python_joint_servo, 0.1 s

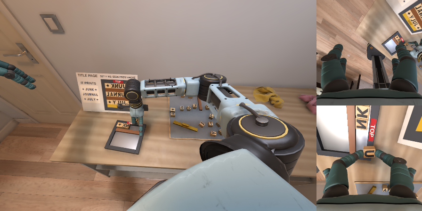R joints 64 45 -78 104 71 -89 96, 452 -166 67, 0 0 -100, 79 -61 0, 21, tips 19 -18 131, 19 19 132, -19 94 114, -19 -94 114. L joints 128 18 -122 56 -51 97 -60, 564 169 381, 0 0 -100, 0 -100 0, 112, tips 19 66 131, 19 -66 131, -19 -66 131, -19 66 131. Torso joints 705. Base. Head -36 50. Camera 117 -46 601, 52 -38 -77, -59 -81 0
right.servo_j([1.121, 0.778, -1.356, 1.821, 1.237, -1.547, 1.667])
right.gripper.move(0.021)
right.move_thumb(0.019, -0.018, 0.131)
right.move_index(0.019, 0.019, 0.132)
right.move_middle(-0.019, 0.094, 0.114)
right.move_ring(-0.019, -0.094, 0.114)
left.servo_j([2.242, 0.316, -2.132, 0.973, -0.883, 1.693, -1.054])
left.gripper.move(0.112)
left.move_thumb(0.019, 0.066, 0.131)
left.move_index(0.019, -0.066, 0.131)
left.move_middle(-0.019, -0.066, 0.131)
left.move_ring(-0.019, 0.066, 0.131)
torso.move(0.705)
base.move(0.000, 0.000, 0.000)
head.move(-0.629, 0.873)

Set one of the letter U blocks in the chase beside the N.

right.servo_j([1.125, 0.684, -1.365, 1.786, 1.219, -1.555, 1.846])
right.gripper.move(0.007)
right.move_thumb(0.019, -0.013, 0.129)
right.move_index(0.019, 0.010, 0.129)
right.move_middle(-0.019, 0.094, 0.113)
right.move_ring(-0.019, -0.094, 0.113)
left.servo_j([2.242, 0.317, -2.132, 0.977, -0.883, 1.692, -1.052])
base.move(0.000, 0.000, 0.001)
